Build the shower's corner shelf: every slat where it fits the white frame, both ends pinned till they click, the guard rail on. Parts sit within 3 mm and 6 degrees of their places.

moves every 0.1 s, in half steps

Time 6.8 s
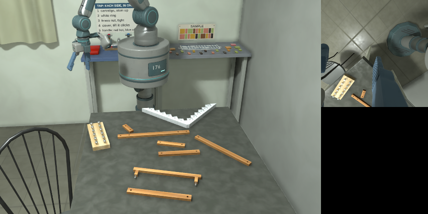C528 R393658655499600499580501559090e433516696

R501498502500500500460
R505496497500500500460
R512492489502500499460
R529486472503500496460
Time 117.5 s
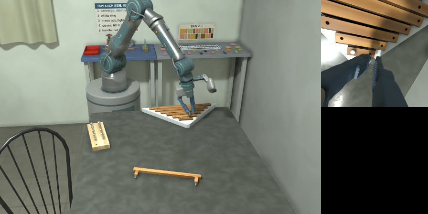C528 R539696600520598500598480505011e470573648

R497496499
R498496501
hold
hold
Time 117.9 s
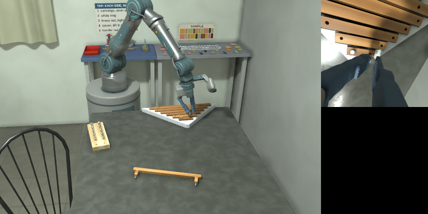C528 R539696600521598500598479505011e470572648

hold
R495498498
hold
R495498498
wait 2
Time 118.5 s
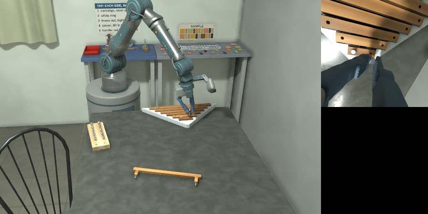C528 R539696600521598500598479505011e470572648

hold
R498498501
R498504501500500496500
R500508500501500493500
R500510500501500493500
R500508500499500494500
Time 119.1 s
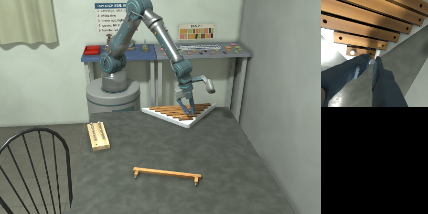C528 R539698599524597501597476505011e470573647

R501508502498500492500
R498508501
R498510501
R498510501
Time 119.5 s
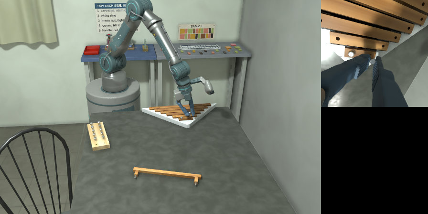C528 R539700599527596500596473505011e470573646

R498510501
R498506501
hold
hold
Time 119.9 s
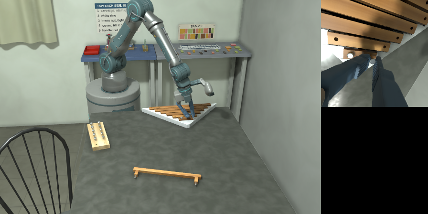C528 R539702599527596500596473505011e471574645

hold
R498504501
R496510502
R496514502
R496514500
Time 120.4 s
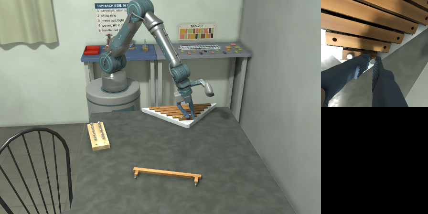C528 R540704600528596500596472505011e471575645

hold
R496502500500498500510
R496502500500498500508
hold
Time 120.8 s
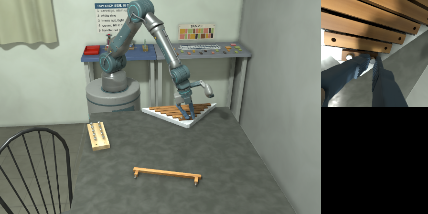C528 R540705599528596500596472506012e472575644

hold
hold
hold
hold
hold
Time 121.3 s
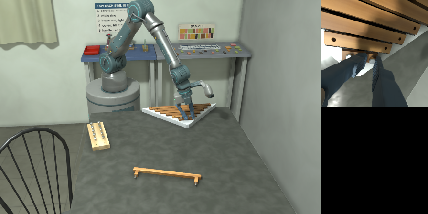C528 R539705599527596500596473506018e472575644

R496486502499500503500
R496472502500500504500
R496464500501500506500
R494470501501500506500
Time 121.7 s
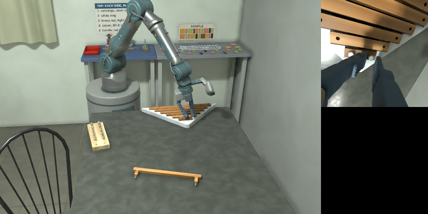C528 R539700599524597501597476506019e471574646

R489478501499500507500
R487484500499500507500
R484494499499500507500
R484502499501500506500
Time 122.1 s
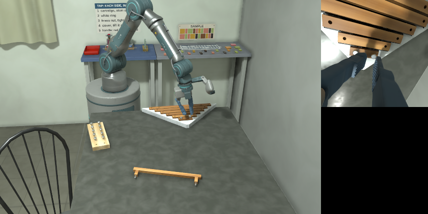C528 R537698599519598500598481506019e470573647

R489510501500500504500
R496514502
R501516502
R501516502
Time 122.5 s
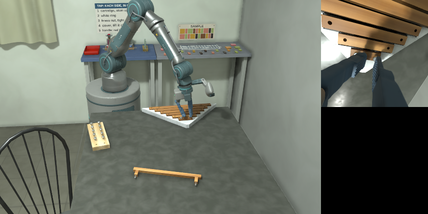C528 R536701599518598500598482506019e471574646

R499516503
R499520503
R496520502
R496516502
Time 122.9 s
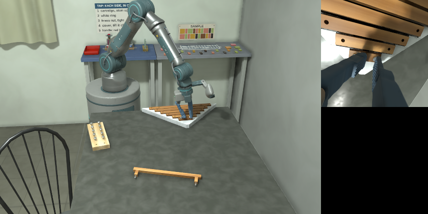C528 R537703600518598500598482506019e472575645

hold
hold
R494504501
R491496500
R477482494
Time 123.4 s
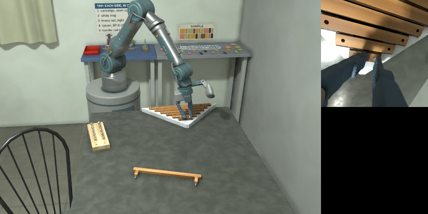C528 R537703600518598500598482506019e472575645

R459470485
R434466471499500498500
R412474464
R397484456501500497500
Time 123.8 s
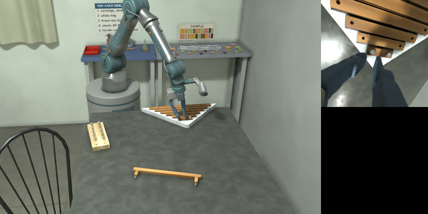C528 R525698594519598500598481506019e464571646

R391488452
R388490451
R386490452500500500500
R386492452499502498500
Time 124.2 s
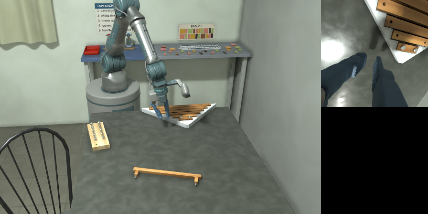C528 R503696585520598501598480506019e453568643

R388492451
R389494453500500500500
R390494450500500500500
R390498450500500500500
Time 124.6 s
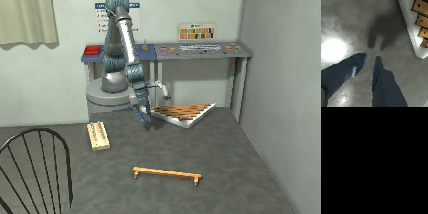C528 R483695576522598500597478506019e443567639

R390502450500500500500
R389506453500500500500
R388506451499500498500
R390506450
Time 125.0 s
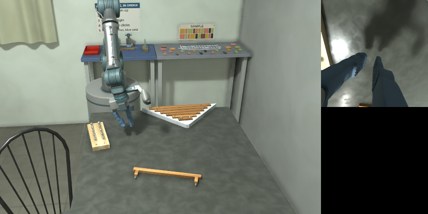C528 R458696565523597500597477506019e433569634

R391506452500500500500
R391506452
R391504452500500500500
R400504456
